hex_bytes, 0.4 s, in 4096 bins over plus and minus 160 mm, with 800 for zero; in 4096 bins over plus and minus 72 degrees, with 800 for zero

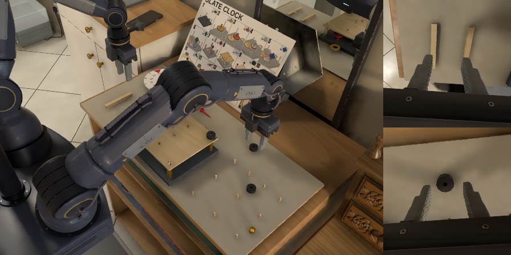R 206 863 788, 0 100 0, 65 0 -76, 44. L -217 774 1009, 1 100 0, 65 -1 -76, 40. Base. Camera 914, 1 71 70, 100 -1 0

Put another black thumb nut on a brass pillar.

8057E092C800800800995800800800800800800A28800800800
